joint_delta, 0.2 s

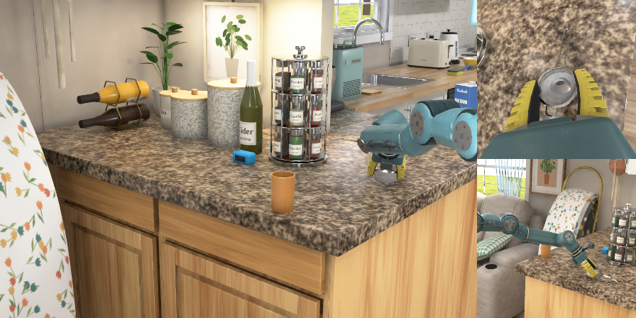R joints -56 51 22 4 -28 -40 -132, 493 521 956, 59 35 -72, 44 -89 -7, 61. Torso joints 431. Base. Camera -1059 -300 1473, 72 64 -27, 66 -75 0

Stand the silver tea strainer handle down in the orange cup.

R492452557561533439473490 B500500500
